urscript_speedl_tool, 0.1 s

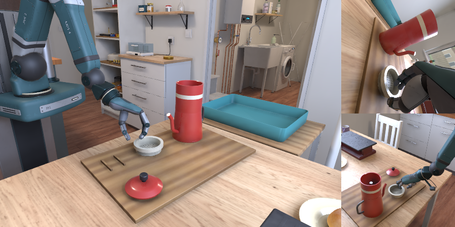R -115 348 712, 14 91 -38, 99 -13 4, 30, tips 15 24 124, 21 69 125, 4 69 125. Camera 1162, 1 35 94, 100 -2 0

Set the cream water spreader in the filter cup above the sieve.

speedl(in_tool([0.024, -0.010, 0.059, 0.00, 0.00, 0.00]), a=5)
rq_move(177)
set_thumb([0.000, 0.000, 0.000])
set_index([0.000, 0.000, 0.000])
set_middle([0.000, 0.000, 0.000])
